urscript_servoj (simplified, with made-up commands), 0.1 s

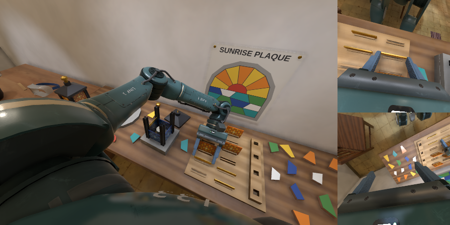R joints -14 131 35 104 -47 94 -147, 373 -303 393, 0 0 -100, 0 100 0, 110. L joints 82 21 -113 68 -50 91 -129, 392 110 33, -70 -15 -70, -22 98 1, 70. Torso joints 407. Base. Head 39 42. Camera 94 52 521, 57 46 -67, 63 -78 0
right: servoj([-0.2363, 2.2874, 0.6175, 1.8101, -0.8259, 1.6464, -2.5597])
right: rq_move(0)
left: servoj([1.4250, 0.3712, -1.9648, 1.1802, -0.8681, 1.5863, -2.2478])
left: rq_move(93)
set_torso([0.407])
set_base([0.000, 0.000, 0.0000])
set_head([0.6816, 0.7409])

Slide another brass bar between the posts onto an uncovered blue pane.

left: servoj([1.4210, 0.3727, -1.9653, 1.1829, -0.8701, 1.5825, -2.2485])
left: rq_move(101)
set_base([0.000, 0.000, -0.0002])
